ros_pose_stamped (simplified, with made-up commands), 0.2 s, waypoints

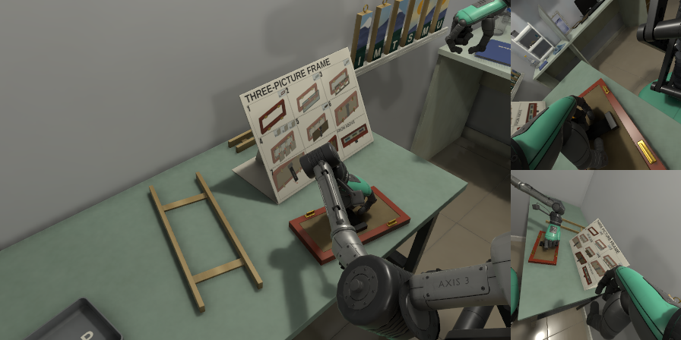R 377 -446 293, -5 10 -99, 78 63 2, 5, tips 17 32 106, 18 62 107, 6 43 75, -10 41 66, -21 39 60. L 407 -44 22, 1 3 -100, 36 93 3, 22, tips 16 -21 106, 17 -72 108, 7 -44 73, -10 -40 62, -22 -39 56. Base. Camera 134 622 743, 49 -58 -64, -76 -65 0
right_pose: {position: {x: 0.3774, y: -0.4462, z: 0.2932}, orientation: {x: -0.432, y: -0.900, z: -0.032, w: 0.045}}
right_gripper: {position: 0.0053}
right_thumb: {thumb_x: 0.0172, thumb_y: 0.0321, thumb_z: 0.1065}
right_index: {index_x: 0.0182, index_y: 0.0616, index_z: 0.1074}
right_middle: {middle_x: 0.0061, middle_y: 0.0432, middle_z: 0.0748}
right_ring: {ring_x: -0.0098, ring_y: 0.0406, ring_z: 0.0660}
right_little: {little_x: -0.0214, little_y: 0.0393, little_z: 0.0597}
left_pose: {position: {x: 0.4074, y: -0.0437, z: 0.0219}, orientation: {x: 0.185, y: 0.983, z: 0.013, w: 0.000}}
left_gripper: {position: 0.0223}
left_thumb: {thumb_x: 0.0164, thumb_y: -0.0208, thumb_z: 0.1061}
left_index: {index_x: 0.0171, index_y: -0.0723, index_z: 0.1081}
left_middle: {middle_x: 0.0065, middle_y: -0.0438, middle_z: 0.0730}
left_ring: {ring_x: -0.0101, ring_y: -0.0405, ring_z: 0.0617}
left_little: {little_x: -0.0218, little_y: -0.0393, little_z: 0.0564}
base: {forward: 0.0000, left: 0.0000, turn_left: 0.000}

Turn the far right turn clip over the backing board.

right_pose: {position: {x: 0.3779, y: -0.4454, z: 0.2937}, orientation: {x: -0.435, y: -0.899, z: -0.032, w: 0.049}}
right_gripper: {position: 0.0064}
right_thumb: {thumb_x: 0.0171, thumb_y: 0.0312, thumb_z: 0.1063}
right_index: {index_x: 0.0180, index_y: 0.0613, index_z: 0.1076}
right_middle: {middle_x: 0.0064, middle_y: 0.0430, middle_z: 0.0738}
right_ring: {ring_x: -0.0098, ring_y: 0.0403, ring_z: 0.0651}
right_little: {little_x: -0.0216, little_y: 0.0386, little_z: 0.0592}
left_pose: {position: {x: 0.4078, y: -0.0438, z: 0.0225}, orientation: {x: 0.185, y: 0.983, z: 0.013, w: 0.000}}
left_thumb: {thumb_x: 0.0162, thumb_y: -0.0207, thumb_z: 0.1061}
left_index: {index_x: 0.0173, index_y: -0.0723, index_z: 0.1081}
left_middle: {middle_x: 0.0066, middle_y: -0.0441, middle_z: 0.0735}
left_ring: {ring_x: -0.0102, ring_y: -0.0389, ring_z: 0.0638}
left_little: {little_x: -0.0211, little_y: -0.0393, little_z: 0.0588}
base: {forward: -0.0005, left: -0.0004, turn_left: 0.000}
